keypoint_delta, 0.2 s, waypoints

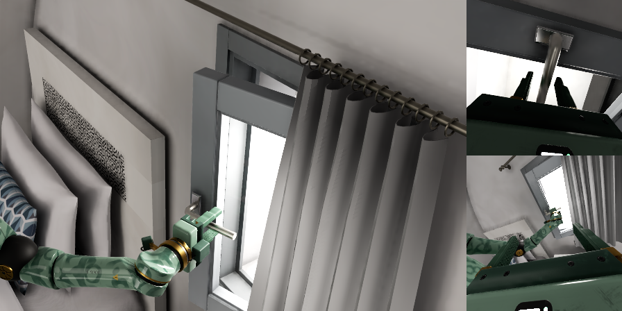R -323 619 495, 53 7 85, 82 21 -53, 110. L 4 759 941, 57 0 82, 1 -100 -1, 43. Camera 1961, 3 53 85, 100 -6 0

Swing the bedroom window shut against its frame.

R500500500 L500501499499542500500456500
